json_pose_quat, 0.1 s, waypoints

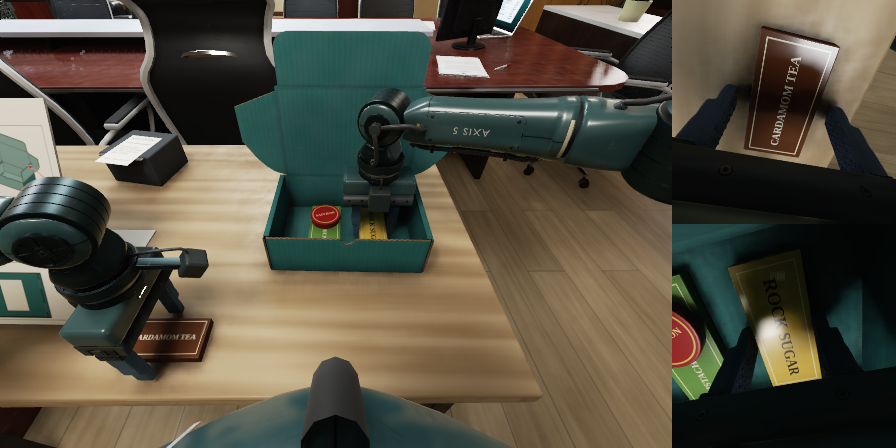R 490 -68 19, 0 -1 -100, -3 -100 1, 49. L 286 234 18, -1 0 -100, -100 0 1, 80. Base. Head 0 44. Camera 111 0 395, 72 0 -69, 0 -100 0
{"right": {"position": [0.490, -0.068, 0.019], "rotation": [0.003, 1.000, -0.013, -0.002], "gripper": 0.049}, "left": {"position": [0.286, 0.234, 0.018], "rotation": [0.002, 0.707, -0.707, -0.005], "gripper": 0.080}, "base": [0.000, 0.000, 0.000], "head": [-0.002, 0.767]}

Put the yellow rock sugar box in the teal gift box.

{"right": {"position": [0.490, -0.068, 0.018], "gripper": 0.041}, "left": {"position": [0.287, 0.234, 0.017], "rotation": [0.003, 0.709, -0.706, -0.006]}, "base": [0.000, 0.000, -0.001], "head": [0.000, 0.767]}
